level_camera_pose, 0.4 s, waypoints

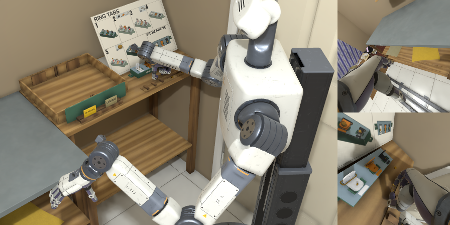R -23 1195 1774, 0 100 0, 66 0 75, 13, tips 17 26 107, 17 66 109, 6 44 65, -10 41 58, -21 40 53. L -273 1067 904, 0 100 0, 100 0 5, 96, tips 15 12 123, 21 -106 124, 4 -106 125, -13 -107 122, -28 -104 102. Camera 1978, 1 62 78, 100 -2 0
R494799694500600500566500575013t500500500i500500500m500500500r500500500l500500500 L432767476500600500600500505096t500500500i500500500m500500500r500500500l500500500

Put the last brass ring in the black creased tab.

R496795685499600500575500566000t500503498i500495498m500501499
